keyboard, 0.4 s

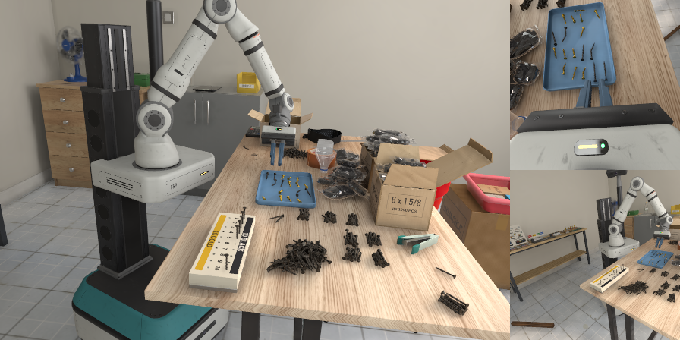R 83 369 1152, -8 71 -70, -99 1 12, 12. Base. Camera 412, 1 33 94, 100 -4 0

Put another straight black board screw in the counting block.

> a4 f17 s28 q1
